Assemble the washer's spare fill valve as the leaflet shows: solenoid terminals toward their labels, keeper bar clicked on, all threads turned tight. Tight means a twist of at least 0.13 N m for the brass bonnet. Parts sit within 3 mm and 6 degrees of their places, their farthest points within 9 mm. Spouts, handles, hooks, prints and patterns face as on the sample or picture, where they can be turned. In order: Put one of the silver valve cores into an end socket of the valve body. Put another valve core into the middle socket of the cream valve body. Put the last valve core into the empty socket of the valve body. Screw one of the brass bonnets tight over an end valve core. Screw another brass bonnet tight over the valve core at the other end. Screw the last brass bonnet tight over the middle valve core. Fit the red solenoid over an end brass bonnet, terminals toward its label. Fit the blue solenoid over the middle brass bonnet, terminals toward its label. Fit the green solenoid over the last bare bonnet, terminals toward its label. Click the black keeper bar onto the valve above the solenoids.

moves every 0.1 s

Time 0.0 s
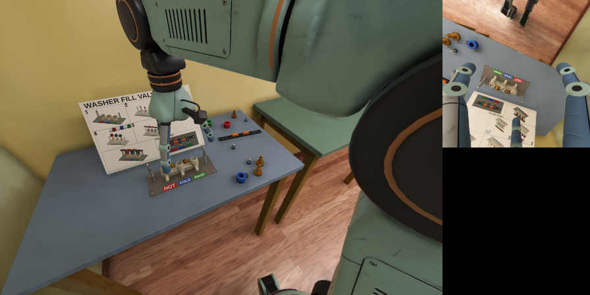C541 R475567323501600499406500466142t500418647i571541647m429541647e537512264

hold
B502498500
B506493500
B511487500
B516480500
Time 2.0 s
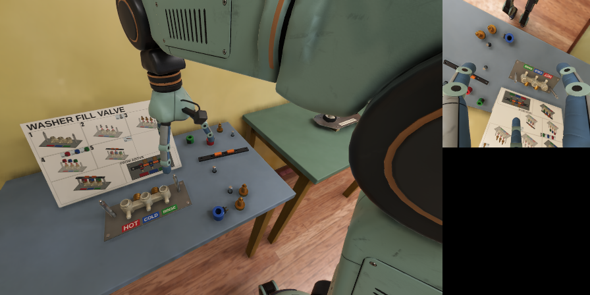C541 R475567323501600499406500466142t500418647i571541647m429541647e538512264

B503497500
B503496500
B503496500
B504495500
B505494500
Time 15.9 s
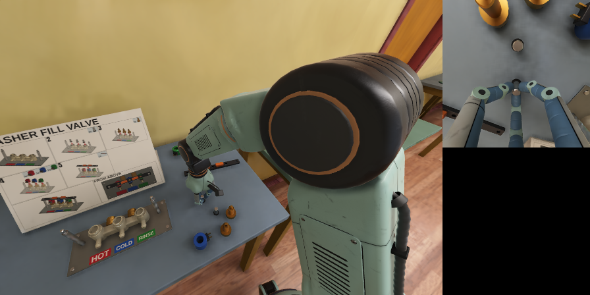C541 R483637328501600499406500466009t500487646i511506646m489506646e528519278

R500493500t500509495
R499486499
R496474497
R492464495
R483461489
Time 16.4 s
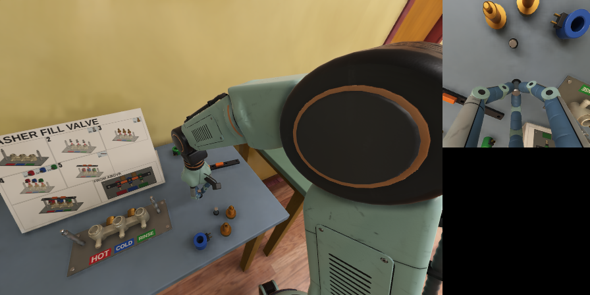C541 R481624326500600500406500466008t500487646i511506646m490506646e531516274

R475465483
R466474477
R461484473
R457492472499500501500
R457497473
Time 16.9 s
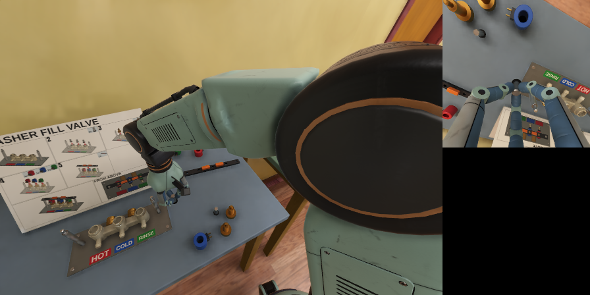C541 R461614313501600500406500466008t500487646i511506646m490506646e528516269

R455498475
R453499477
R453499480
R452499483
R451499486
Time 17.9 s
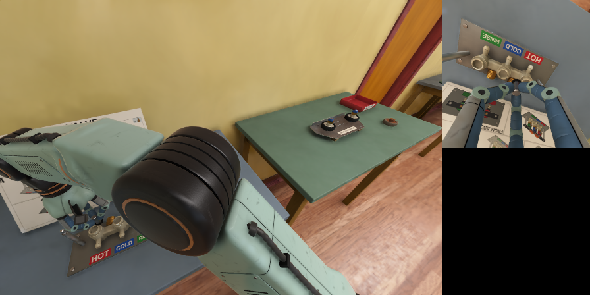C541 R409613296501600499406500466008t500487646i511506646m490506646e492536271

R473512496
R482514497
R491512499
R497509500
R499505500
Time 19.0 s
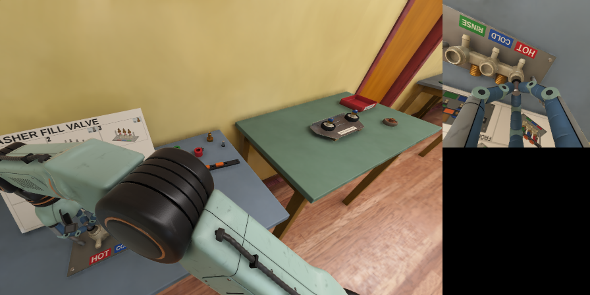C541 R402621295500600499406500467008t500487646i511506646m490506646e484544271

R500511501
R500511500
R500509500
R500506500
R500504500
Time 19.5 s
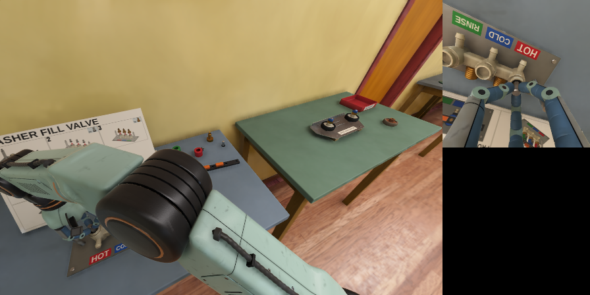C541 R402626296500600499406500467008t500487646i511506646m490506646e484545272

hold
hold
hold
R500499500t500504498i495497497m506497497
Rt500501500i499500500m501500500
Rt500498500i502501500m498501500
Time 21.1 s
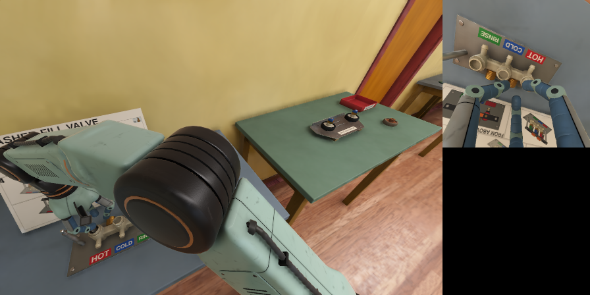C541 R414615298500600500406500466026t500478646i518511646m482511646e494534272

R554494512500498499500
R554497512500497499500
R554499511500497499500
R554499511500497499500
R554499512500497499500
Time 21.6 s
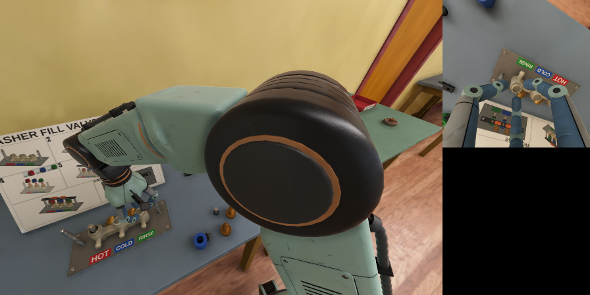C541 R444614305500600499408500462029t500477646i520511646m481512646e517520270

R554499512500497499500
R554499511500497499500
R554499511500498499500
R554500512500498499500
R553501512500497499500
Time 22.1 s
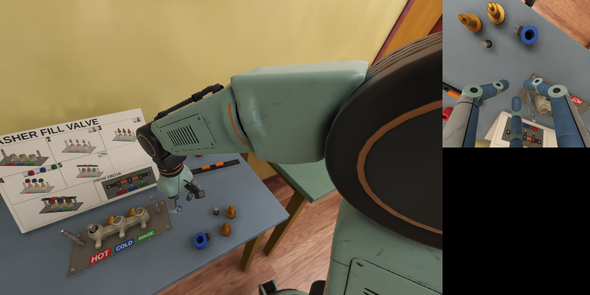C541 R474614311500600499410500457029t500477646i520511646m481512646e535513264

R551506511500497499500
R548511510500497499500
R537517508500497499500
R525521506500498499500
R513519504500498499500
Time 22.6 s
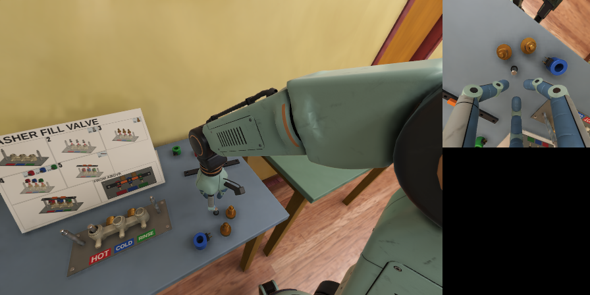C541 R496621316500600498412499452029t500477646i520511646m481512646e542511261

R505513502
R501507500
hold
hold
hold
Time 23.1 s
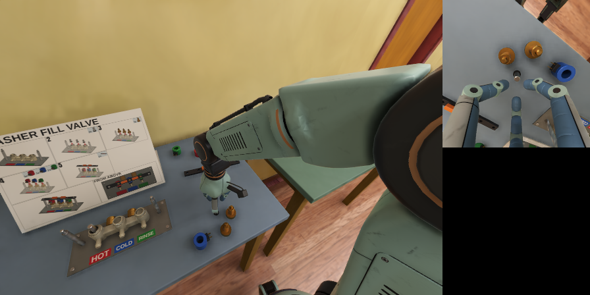C541 R497624316501600498413500451029t500477646i520511646m481512646e541511262

R500506499500499500500
R500513499
R499519499
R499522498t500504500i496498500m504497500
R500520499501500500500
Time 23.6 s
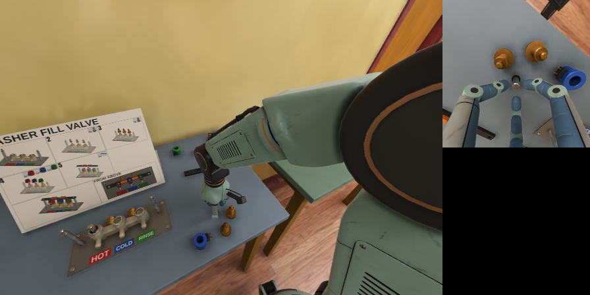C541 R497633316501600499413500451026t500479646i519510646m482511647e539513266

R500516500
R500511499t500504500i496498500m504498500
R500506500i496498500m504498500
R500502500t500504500i496498500m504498500
Rt500504500i496498500m504497500
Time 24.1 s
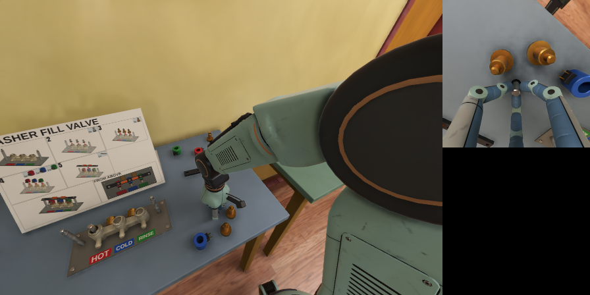C541 R497637316501600499413500451014t500485646i513508646m487507647e536514269

R500500500t500504500i496498500m504497500
Rt500504500i496498500m505497500
Rt500501500i498499499m503498499
Rt500504497i493496496m507496495
R500500500t500508495i489493493m512493492
R499494499t500509495i488493493m512493492
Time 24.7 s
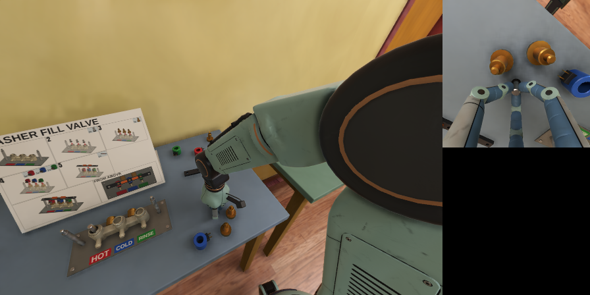C541 R497637316501600499413500451009t500487646i511506646m490506646e536514269

R495487498
R482481493
R469479487
R459482483
R453487480
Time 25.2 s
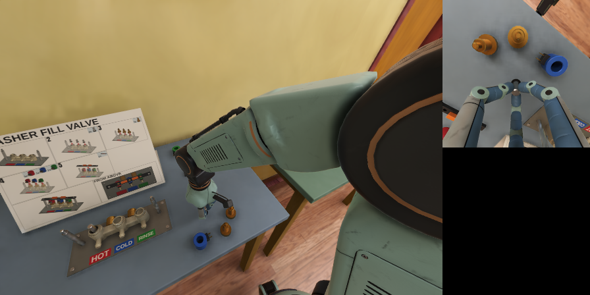C541 R485628311501600500413501451008t500487646i511506646m490506646e536513265

R451491481
R450492482
R448492485
R447492489499499501500
R447493493
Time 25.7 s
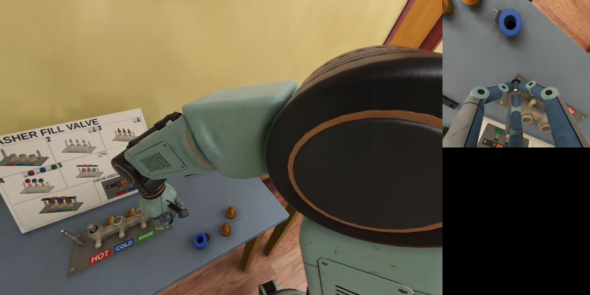C541 R457623302502600500413501450008t500487646i511506646m490506646e523517268

R447493496
R447492500
R448492503
R452493503
R458495503
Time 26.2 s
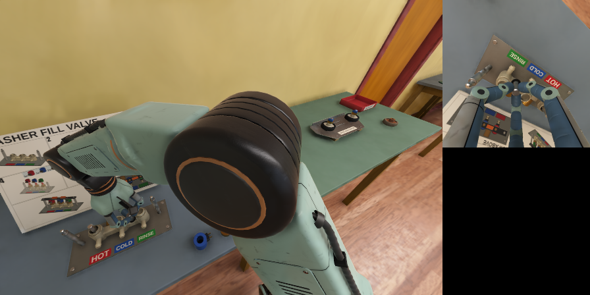C541 R429619301502600499414501450008t500487646i511506646m490506646e504527272

R466499503
R474503503500499501500
R485505502
R493506501
R498504500
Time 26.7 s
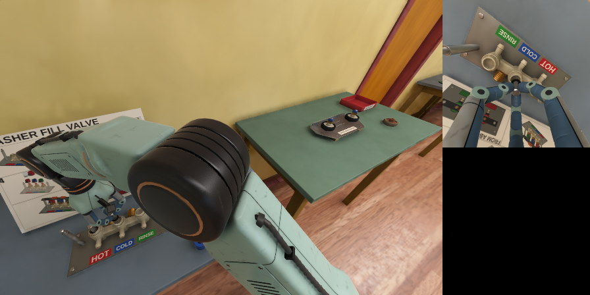C541 R417620302501600499414500449008t500487646i511506646m490506646e495535274

hold
R500500500
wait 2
R501502500
R501504501
R501507501
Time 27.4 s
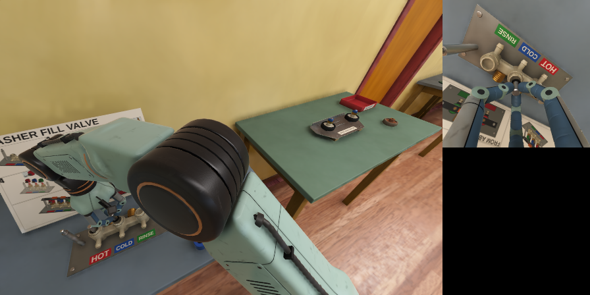C541 R417621303501600499414500449008t500487646i511506646m490506646e495535274

R501509500
R500509500
R500507500m510493494
R500505500
R500503500
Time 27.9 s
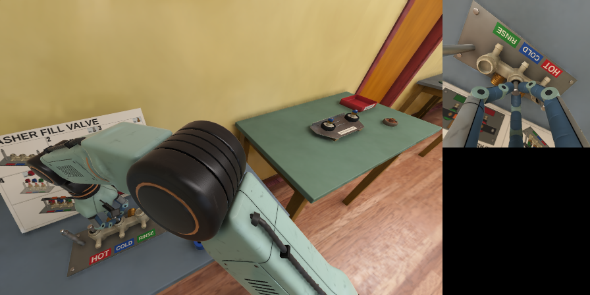C541 R417625303501600499414500449008t500487646i511506646m490505646e494536274

R500502500
hold
hold
Rt500507497i492495495m508495495
R500499500t500502499i497498499m503498499
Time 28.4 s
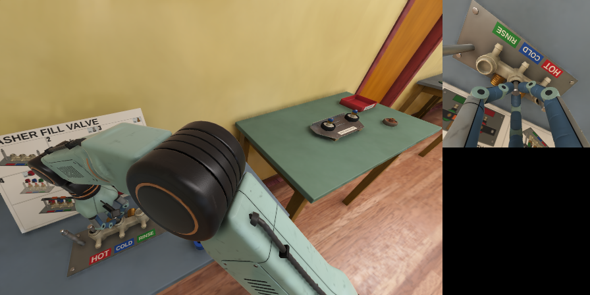C541 R417626303501600499414500449009t500487646i511506646m489506646e494536275

Rt500499500i501501500m499500500
Rt500497500i503502500m497501500
Rt500496500i503502500m497502500
hold
Rt500499500i503501500m497502500
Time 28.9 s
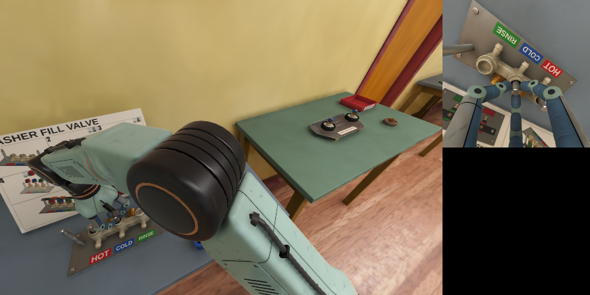C541 R417626303501600499414500449017t500482646i514508646m486507647e494536274

R500499501i502501500
R501494501t500499500m498502500
R503487503
R509481511
R516478521t500496500i504503500m496502500
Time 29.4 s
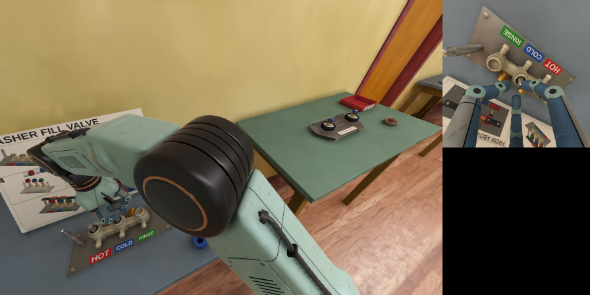C541 R420619306501600499414500449021t500481646i516509646m484509647e496534275

R524483531
R530490537500500499500
R533497540501500499500
R533500541501500499500
R533502540
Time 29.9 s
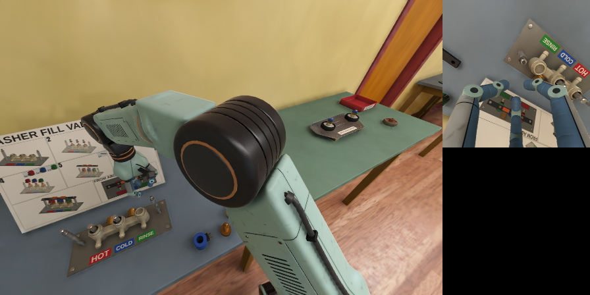C541 R436616327501600499414501449029t500478646i520512646m480511647e505531281

R532503540501500499500
R532503540
R533502541501500499500
R533502541
R532503540501500499500
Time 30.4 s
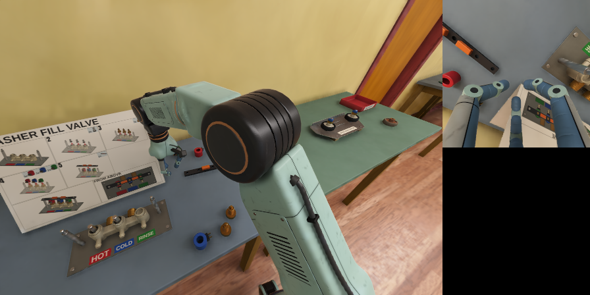C541 R454617349502600500414502449029t500478646i520512646m480511647e511532289

R533503540502500499500
R533503540
R533503540501500499500
R533503541501500499500
R533503541
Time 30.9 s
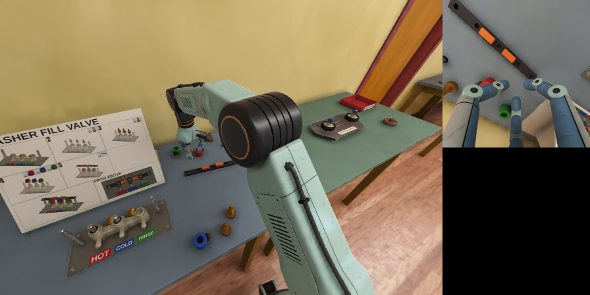C541 R472619372503600501414503449029t500478646i520512646m480511647e516537299

R533502540501500499500
R533502540
R533503540502500499500
R533504540
R533503540
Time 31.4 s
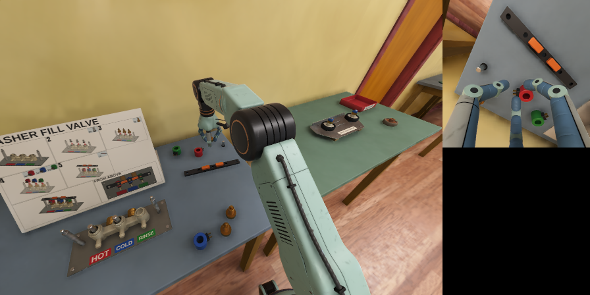C541 R490620394504600503414505449029t500478646i520512646m480511647e521547312

R531503538501500499500
R529503536
R524505530
R519508523501500499500
R511509514
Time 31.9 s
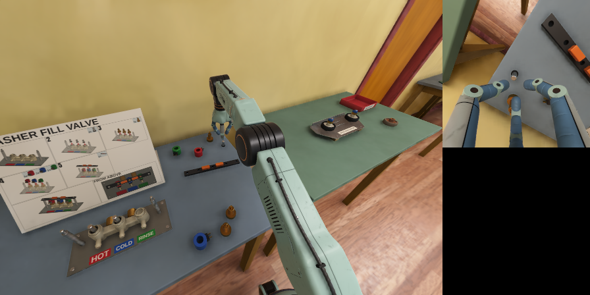C541 R503623410505600503414506449029t500478646i520512646m480511647e526567325

R504508507
R501505502
R501502500501500500500
R500499500
hold
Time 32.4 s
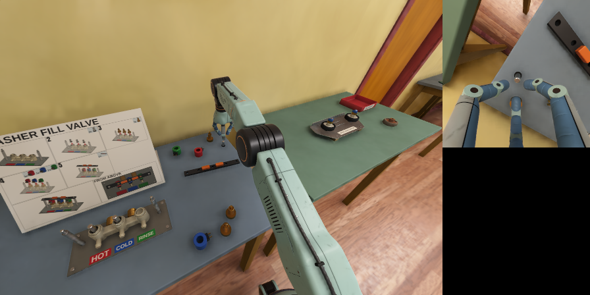C541 R504625411505600505414507449029t500478646i520512646m480511647e526568326

R499501500
R500506500
R500512500
R499518501
R499521501t500504500i496497500m505498500
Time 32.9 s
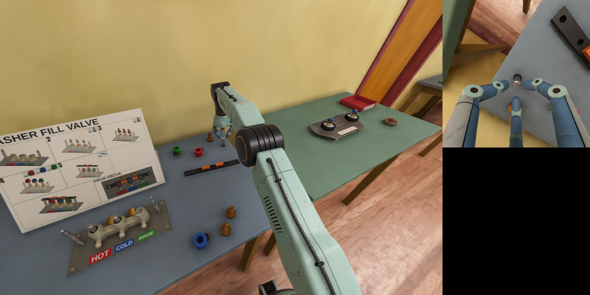C541 R503631411505600505414507449029t500478646i520512646m480511647e526568326

R500520501
R500516500m505497500
R500510500t500504501i496498500m505497500
R500506500t500504501i496498500m505497500
Rt500504500i496498500m505497500
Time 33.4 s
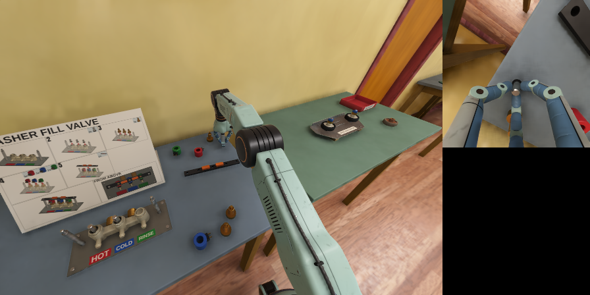C541 R503637411505600504414507449014t500484647i514508647m488507647e526569326

Rt500506500i496498500m505497500
Rt500506500i496498500m505497500
Rt500501499i498499499m503498498
Rt500504497i494496496m507496495
Rt500508495i489493493m512493492
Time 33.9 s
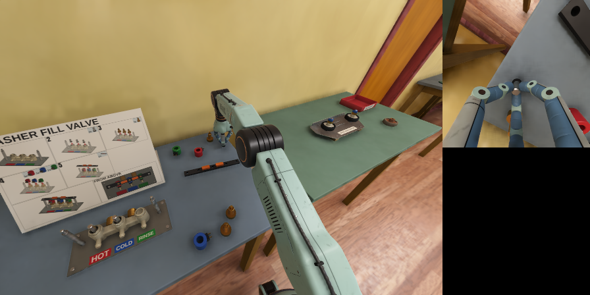C541 R503637412505600505414507449009t500486647i512507646m490506647e526569326

R500499500t500510495i487493493m513492492
R499494499t500510495
R496488496m512493493
R487482487500502500500
R477479478500503500500
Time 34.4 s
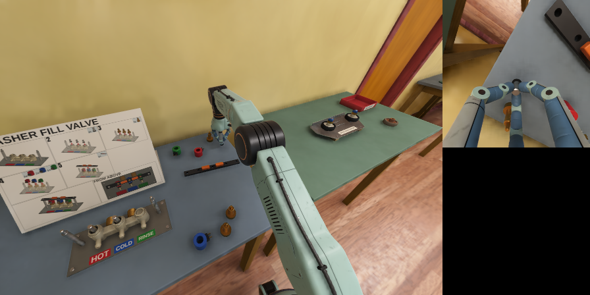C541 R499631408505600505413507451008t500487646i511506646m491506646e525565324

R469482470499504500500
R464487465499505500500
R463491463500506500500
R463492463500506501500
R463492462499506501500
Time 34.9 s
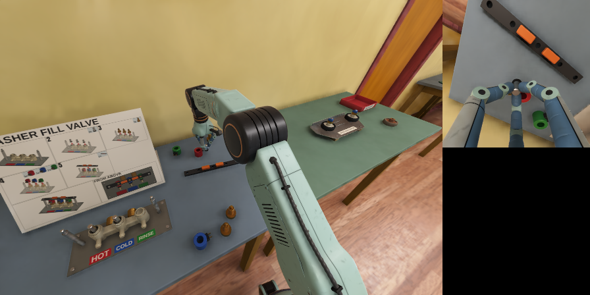C541 R480625388505600504409507460008t500487646i511506646m491506646e518549312

R464492463499506500500
R465493462499506500500
R466493460499505501500
R467492459500505501500
R469492459500506500500
